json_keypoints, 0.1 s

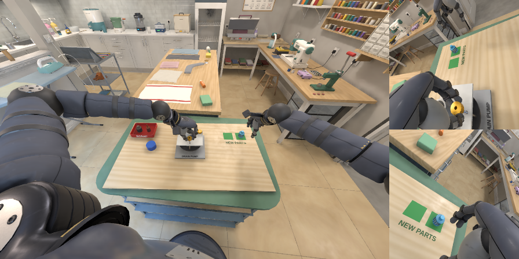R 667 -67 163, 0 0 -100, 97 26 0, 59, tips 14 9 124, 24 84 126, 6 83 125, -10 40 66, -21 39 59. L 501 210 161, 0 -1 -100, -78 63 0, 15, tips 15 -31 124, 24 -61 126, 6 -61 125, -10 -43 56, -22 -41 51. Base. Head 22 46. Camera 125 30 647, 65 26 -72, 38 -93 0
{"right": {"points": [666.8, -67.5, 282.9, 628.5, -77.5, 162.9, 704.9, -56.9, 162.9], "thumb": [14.5, 9.5, 124.5], "index": [23.7, 84.0, 125.7], "middle": [6.3, 83.3, 125.4], "ring": [-9.8, 40.4, 65.9], "little": [-21.1, 39.3, 59.2]}, "left": {"points": [501.5, 211.3, 281.2, 487.3, 221.1, 161.2, 514.8, 199.0, 161.3], "thumb": [14.6, -30.8, 123.8], "index": [24.1, -61.1, 125.5], "middle": [5.9, -61.1, 124.6], "ring": [-10.0, -42.9, 55.9], "little": [-21.8, -41.3, 51.3]}, "base": [0.0, 0.0, 0.000], "head": [0.385, 0.799]}

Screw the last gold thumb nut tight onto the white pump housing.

{"right": {"points": [666.7, -67.1, 283.0, 628.5, -77.1, 163.0, 704.7, -56.5, 163.0], "thumb": [14.5, 9.4, 124.5], "index": [23.7, 84.2, 125.7], "middle": [6.3, 83.9, 125.5], "ring": [-9.8, 40.4, 66.0], "little": [-20.8, 39.4, 59.3]}, "left": {"points": [501.4, 212.0, 270.3, 493.0, 217.1, 150.3, 509.0, 204.2, 150.4], "thumb": [17.8, -47.8, 117.8], "index": [21.9, -49.4, 121.5], "middle": [5.7, -53.4, 121.3], "ring": [-9.9, -42.5, 56.0], "little": [-21.3, -41.0, 51.5]}}
